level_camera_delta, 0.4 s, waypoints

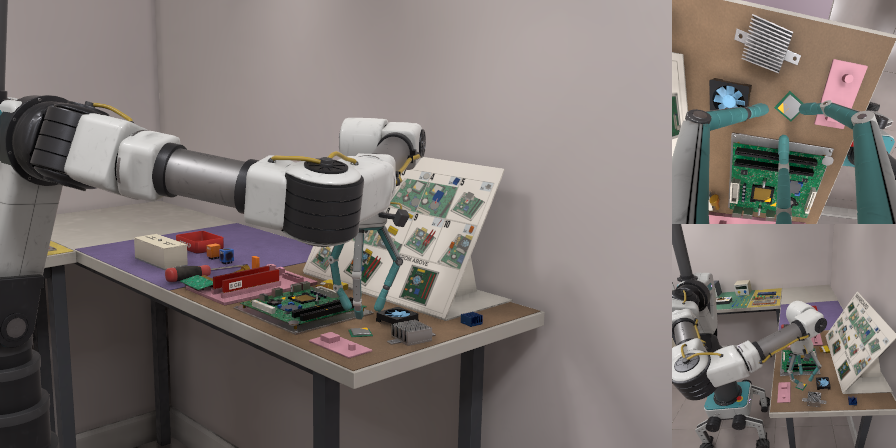R 46 466 1471, 0 100 0, -94 0 -35, 47, tips 0 -30 199, 26 15 200, -26 15 200. Base. Camera 510, 0 21 98, 100 0 0

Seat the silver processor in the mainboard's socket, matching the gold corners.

R496501504500569500501t500500500i500500500m500500500 B500500500
